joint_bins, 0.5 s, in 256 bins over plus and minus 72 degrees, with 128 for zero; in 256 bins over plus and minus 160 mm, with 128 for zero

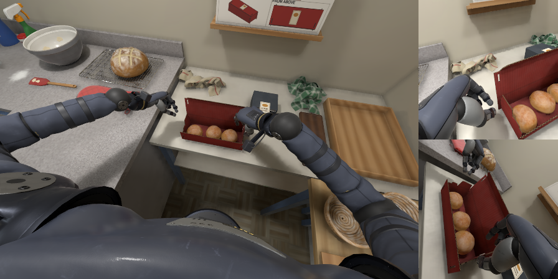R joints 35 30 -53 119 30 -67 13, 485 -26 129, 22 3 -98, 64 75 16, 23, tips 15 20 125, 15 71 126, 6 44 74, -9 40 66, -21 39 60. L joints 33 72 -55 108 72 -26 37, 513 262 115, 4 -51 -86, -99 8 -9, 0, tips 15 -37 124, 16 -57 126, 6 -44 74, -10 -40 66, -22 -39 60. Torso joints 781. Base. Camera 116 15 636, 49 12 -86, 23 -97 0

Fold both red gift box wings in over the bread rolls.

118 130 142 126 132 133 148 0 128 138 126 130 115 126 128 128 127 128 128 128 128 128 127 127 126 128 128 124 128 131 0 128 128 128 128 128 128 128 128 128 128 128 128 128 128 128 128 128 128 128
